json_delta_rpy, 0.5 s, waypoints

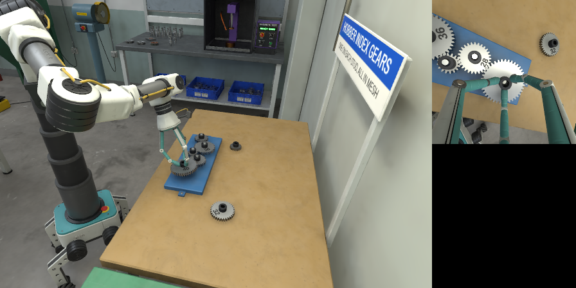R 391 -449 76, 14 -35 -93, -78 -61 12, 21, tips 0 -15 199, 18 10 201, -13 8 198. Base. Camera 80 -1185 694, 44 71 -56, 86 -51 3

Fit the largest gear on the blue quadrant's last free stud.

{"arm": {"position": {"x": -0.2, "y": -3.1, "z": 4.2}, "rotation": {"roll": 11.8, "pitch": 4.7, "yaw": 2.0}, "grip": 0.10, "thumb": {"thumb_x": 0.0, "thumb_y": 25.1, "thumb_z": -9.0}, "index": {"index_x": -35.1, "index_y": -21.1, "index_z": -18.1}, "middle": {"middle_x": 27.0, "middle_y": -17.6, "middle_z": -12.9}}, "base": {"forward": -0.1, "left": 0.0, "turn_left": 0.0}}
